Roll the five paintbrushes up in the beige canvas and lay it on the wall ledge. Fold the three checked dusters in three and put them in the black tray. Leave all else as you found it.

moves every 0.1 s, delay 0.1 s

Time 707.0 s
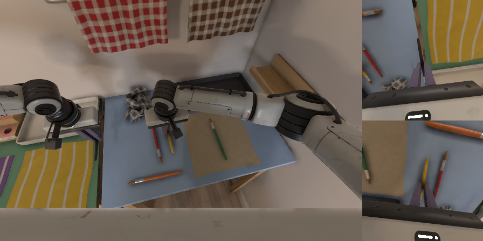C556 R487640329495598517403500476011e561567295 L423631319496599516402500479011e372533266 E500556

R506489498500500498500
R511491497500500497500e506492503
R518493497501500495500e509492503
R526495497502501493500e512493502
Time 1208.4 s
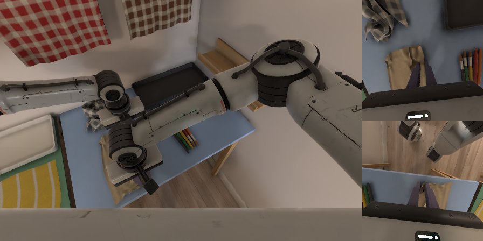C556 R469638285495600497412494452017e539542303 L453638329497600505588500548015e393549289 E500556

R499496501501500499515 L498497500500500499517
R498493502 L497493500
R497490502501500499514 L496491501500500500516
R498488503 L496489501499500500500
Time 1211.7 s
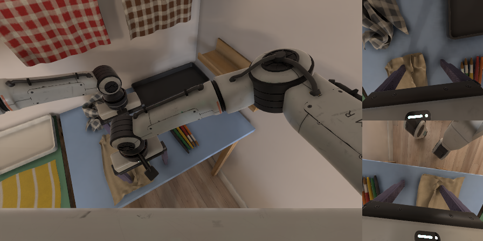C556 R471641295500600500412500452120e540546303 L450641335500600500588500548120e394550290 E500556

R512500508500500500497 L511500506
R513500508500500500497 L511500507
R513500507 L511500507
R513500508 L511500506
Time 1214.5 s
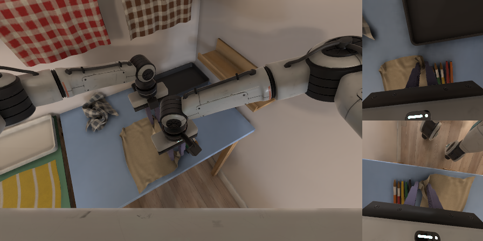C556 R495641308500600500412500452025e563542306 L472641347500600500588500548018e416554300 E500556

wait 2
L500499500
R500498500 L499497500
R499496500 L499495500
R499494500 L499494500
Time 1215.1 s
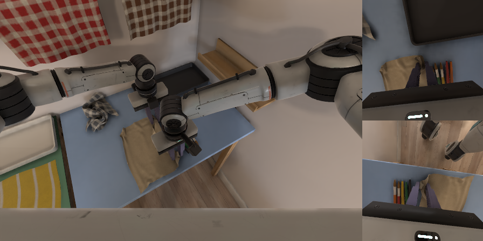C556 R495641308500600500412500452022e563542306 L472641347500600500588500548018e416554300 E500556

R498492499 L499492499
R498491499 L499491499
R496492499 L498492498e496492501
R494493498500500500497 L496493496500500500497
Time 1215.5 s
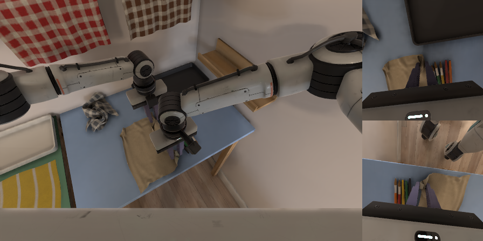C556 R494637308500600500412500452022e563540306 L471637347500600500588500548018e415552300 E500556

R490495497e488494501 L492495494
R486498495500500500504e486498500 L488498493
R484500495e484504499 L485500491
R482501494500500500497e482504499 L485501490
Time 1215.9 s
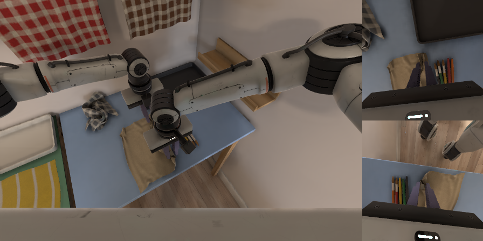C556 R491635307500600501412500452019e559538306 L469635345500600500588499548015e410549299 E500556

R483502495e483504499 L486503490
R485502496e485503499 L488502492
R490504496500501499500 L491503494500501499500
R494506497 L494506496501501499500
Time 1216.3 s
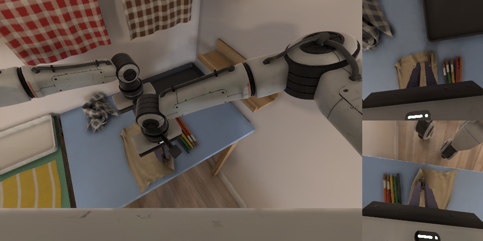C556 R483636304500600500412501452013e552541305 L462636341500600500587499548015e404550296 E500556

R497507499501500499500 L497507499501500499500
R499508500501500498500 L499508499501500498500
R499507500501500498500 L500507500
R499506499 L500506500501500499500
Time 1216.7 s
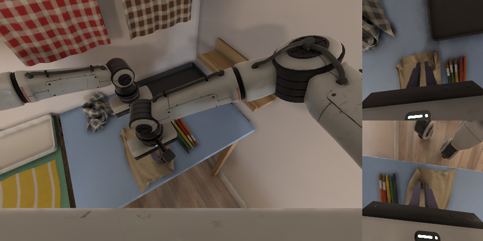C556 R481639304503600501412503453013e548542305 L460638340503600502588497548015e400551294 E500556

R500504500501500499500 L500505500
R500503501 L499503500500500499500
R500502500
L500500500
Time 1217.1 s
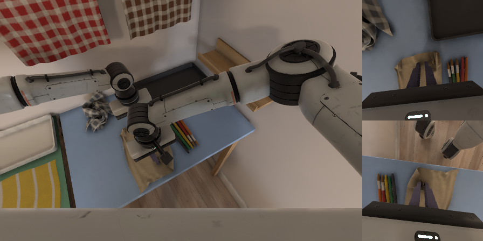C556 R480641304505600502412505453013e546543304 L460640340504600503588495548015e400552294 E500556

hold
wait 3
L500501500
R500501500 L500502500
L500502500
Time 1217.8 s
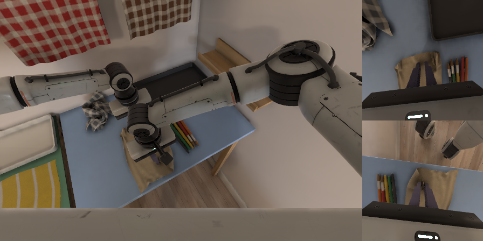C556 R480641303505600502412505453013e546543304 L460641340504600503588495548015e400552294 E500556

R500502500 L500502500500500500497
L500502500500500500508
hold
L500503500
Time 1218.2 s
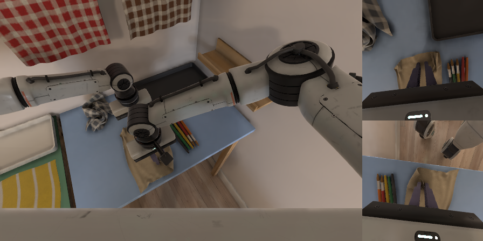C555 R480641304505600502412505453013e546543305 L460641340504600503588495548012e400552294 E500556

R500501500500499500508 L500503499500499500509
R499501499499499501500 L499503498
R498501499499500501516 L497503497499500501509
R497501498499500501500 L496502497
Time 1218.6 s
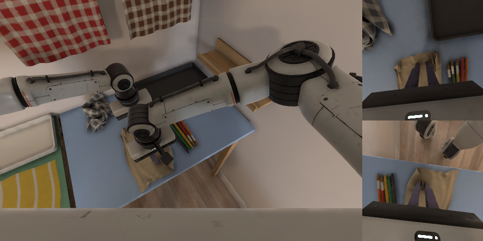C555 R480641303504600502413505452021e546543305 L460641340504600503587495548021e400552294 E500556

R496501498499500501509 L495503498499500501508
R496502498 L495502498
R497502498500500501508 L496502498500500501509
R497501498 L496503498
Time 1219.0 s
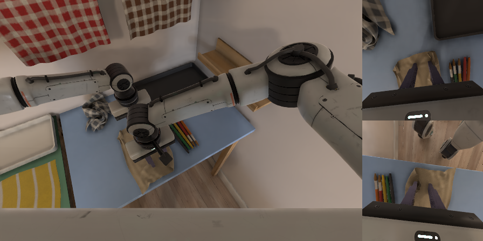C555 R479641303503600501412503452037e546544304 L459641339503600502587497548037e400552294 E500556

R497501498500500500509 L496503497499500500508
R496501497 L495503497499500500500
R496501497499500500508 L495502498500500500509
R496501498 L496502498
